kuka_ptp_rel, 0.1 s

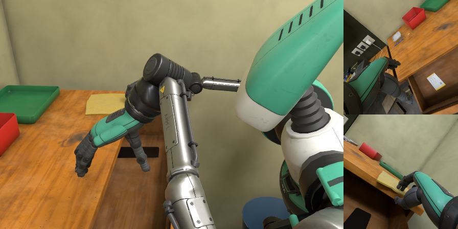R joints -25 64 54 120 66 -16 11, 600 -439 173, 70 8 -71, 70 6 71, 23, tips 15 28 124, 24 65 126, 7 66 125, -10 40 66, -22 39 60. L joints 132 41 -70 114 77 -101 69, 548 84 286, 0 0 -100, -100 0 0, 96, tips 15 12 123, 21 -106 124, 4 -106 125, -13 -107 122, -28 -104 102. Torso joints 38. Camera 405 631 684, 5 -89 -46, -100 -6 0

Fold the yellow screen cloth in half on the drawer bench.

R: PTP_REL {A1 -0.17, A2 -0.14, A3 0.39, A4 0.17, A5 0.36, A6 -0.19, A7 -0.27}
R: GRIP(14.7)
R: SET_thumb({thumb_x 0.0, thumb_y 1.3, thumb_z 0.0})
R: SET_index({index_x 0.0, index_y -2.3, index_z 0.0})
R: SET_middle({middle_x 0.0, middle_y -1.5, middle_z 0.0})
